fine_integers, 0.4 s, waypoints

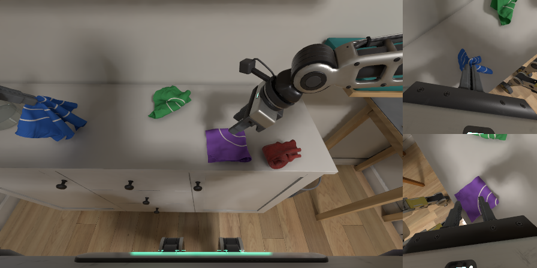R 397 -94 941, 17 44 -88, 93 -37 0, 40. L 453 470 973, 44 -34 -83, -75 -65 -13, 2. Base. Head 0 54. Camera 112 0 1287, 58 0 -81, 0 -100 0
39667,-9446,94077,-23236,-15806,-5736,3988,45287,46991,97346,26067,-12471,8647,214,0,0,0,2,9483

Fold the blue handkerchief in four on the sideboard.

39695,-9451,94061,-23240,-15800,-5734,3988,43286,44952,95487,26116,-13523,8984,255,2,1,0,8,9478
